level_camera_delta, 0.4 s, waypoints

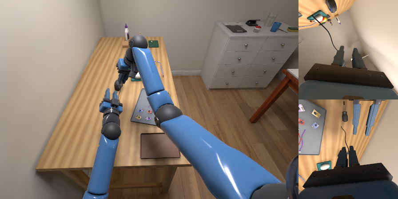R -142 462 589, -44 89 9, -84 -38 -39, 11. L -194 498 534, -18 -5 98, -79 -59 -17, 28. Camera 707, 0 72 70, 100 0 0

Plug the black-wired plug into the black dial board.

R485516497475522510497 L525508522502508489499
